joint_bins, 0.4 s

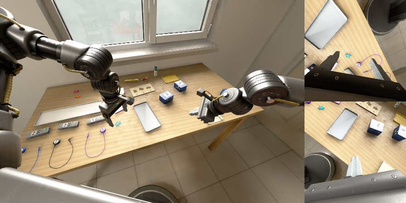R joints 92 40 -90 125 -60 -16 -88, 505 -118 166, 34 45 -83, 94 -24 26, 0. L joints 116 35 -115 130 -69 10 -106, 418 237 164, 1 0 -100, -95 32 -1, 92. Torso joints 687. Base. Camera 127 15 605, 69 13 -72, 18 -98 0

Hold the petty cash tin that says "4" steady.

127 129 128 127 129 128 126 0 128 128 128 127 128 128 127 214 128 95 127 142
